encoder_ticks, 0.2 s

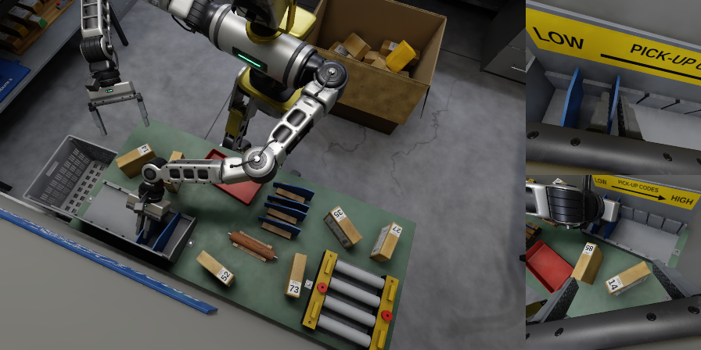R joints -35 110 36 122 -69 38 -11, 442 -210 222, 44 52 -73, 77 -64 0, 110. L joints 78 -2 -95 58 -146 70 85, 645 -17 79, 72 14 -68, 19 -98 0, 14. Torso joints 380. Base. Camera 627 361 987, -34 -19 -92, -56 83 4
1652,3302,2453,3439,1266,2481,1917,110,2939,2024,973,2703,392,2846,3012,14,380,0,0,2048

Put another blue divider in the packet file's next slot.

1652,3301,2453,3439,1265,2481,1917,110,2956,2045,980,2776,397,2895,3030,14,380,0,0,2048
